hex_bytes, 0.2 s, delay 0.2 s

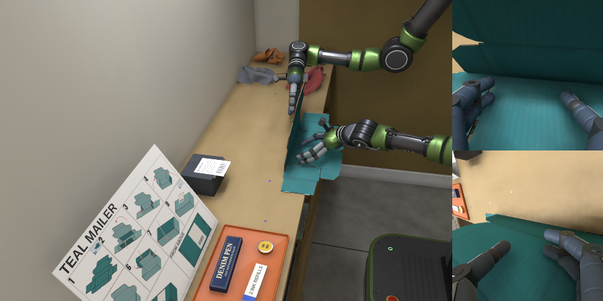R 174 695 1208, -16 80 -58, 17 60 78, 44, tips 0 -31 145, 12 30 146, -12 28 146. L 193 794 1086, -84 51 17, 24 9 97, 88, tips 0 53 145, 12 -52 147, -12 -52 147. Base. Camera 1674, -6 58 82, 100 10 0

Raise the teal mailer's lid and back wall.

7FA805805800800800A3D80080180D80080080080081A805800800800800800800495800800800800800800800800800800800800
